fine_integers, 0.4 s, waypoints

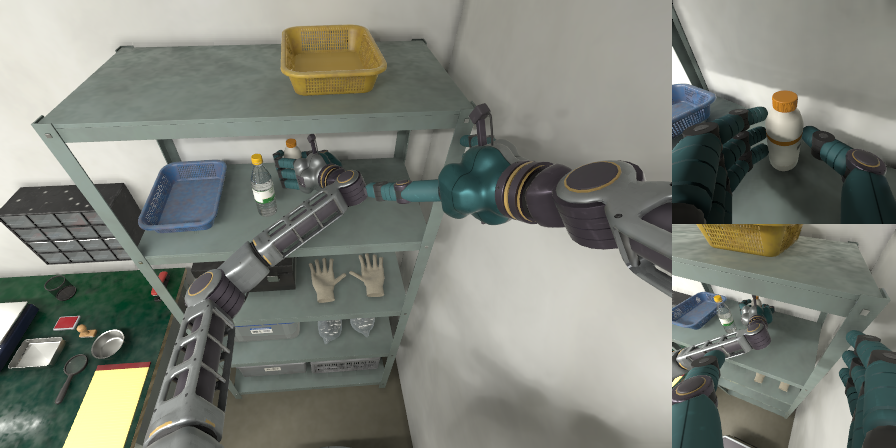R 587 -233 1707, 83 25 -50, 32 -95 7, 202, tips 0 -119 232, 37 116 235, 0 116 235, -37 116 235. L 1015 72 1453, 82 48 -30, 51 -86 1, 58, tips 0 45 232, 37 -39 234, 0 -42 235, -37 -40 235. Camera 57 -7 2124, 69 -5 -72, -7 -100 0
58654,-23272,170703,-25884,-4772,-15141,20170,0,-11902,23208,3685,11634,23473,0,11634,23473,-3685,11634,23473,101493,7197,145293,-22268,-6167,-16425,5809,0,4469,23193,3685,-3899,23436,0,-4171,23487,-3685,-4015,23460

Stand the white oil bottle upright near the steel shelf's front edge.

58654,-23275,170700,-25881,-4789,-15157,20170,0,-11900,23209,3685,11633,23473,0,11633,23473,-3685,11633,23473,101508,7142,145677,-22270,-6166,-16427,4052,0,1845,22394,3685,-2655,23140,0,-2506,23034,-3685,-2615,23083
